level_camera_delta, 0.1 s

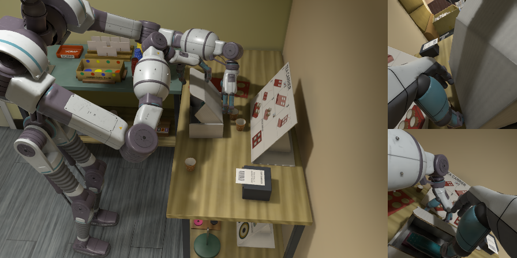R 8 1017 1350, 24 97 0, 97 -24 -1, 83, tips 22 6 153, 30 110 154, 6 111 155. L 152 1186 1378, -8 100 0, -7 -1 100, 77, tips 21 -10 153, 30 -107 154, 6 -107 154. Base. Camera 1279, 0 70 71, 100 0 0

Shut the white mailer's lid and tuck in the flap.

R503481501500500503501t500500500i500500500m500500500 L500500500500500500501t500501500i500500500m500500500 B500500500
